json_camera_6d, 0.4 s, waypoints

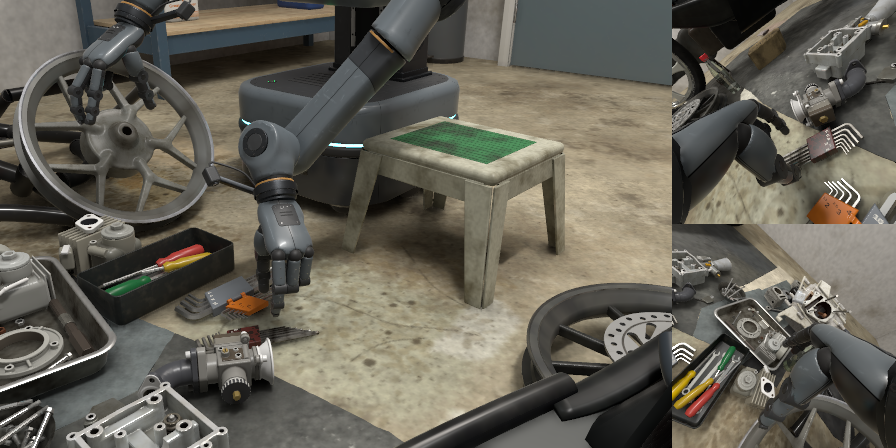R -360 -191 1008, -1 91 42, -64 32 -70, 96, tips 17 -13 122, 29 106 124, 6 107 125, -13 40 67. L -92 103 891, -12 93 34, -47 -35 81, 33, tips 17 -12 124, 27 -80 125, 6 -44 75, -13 -40 67. Camera 539, 1 -91 -42
{"right": {"position": [-0.360, -0.191, 1.008], "rotation": [0.766, 0.272, -0.582, -0.642, 0.316, -0.698], "gripper": 0.096, "thumb": [0.017, -0.013, 0.122], "index": [0.029, 0.106, 0.124], "middle": [0.006, 0.107, 0.125], "ring": [-0.013, 0.040, 0.067]}, "left": {"position": [-0.092, 0.103, 0.891], "rotation": [-0.876, 0.060, -0.479, -0.468, -0.354, 0.810], "gripper": 0.033, "thumb": [0.017, -0.012, 0.124], "index": [0.027, -0.080, 0.125], "middle": [0.006, -0.044, 0.075], "ring": [-0.013, -0.040, 0.067]}}

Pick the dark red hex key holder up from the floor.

{"right": {"position": [-0.360, -0.191, 1.008], "rotation": [0.766, 0.272, -0.582, -0.643, 0.316, -0.698], "gripper": 0.096, "thumb": [0.017, -0.013, 0.122], "index": [0.029, 0.106, 0.124], "middle": [0.006, 0.107, 0.125], "ring": [-0.013, 0.040, 0.067]}, "left": {"position": [-0.092, 0.117, 0.895], "rotation": [-0.879, 0.061, -0.473, -0.462, -0.359, 0.811], "gripper": 0.021, "thumb": [0.017, -0.019, 0.123], "index": [0.026, -0.073, 0.124], "middle": [0.006, -0.044, 0.075], "ring": [-0.013, -0.040, 0.066]}}
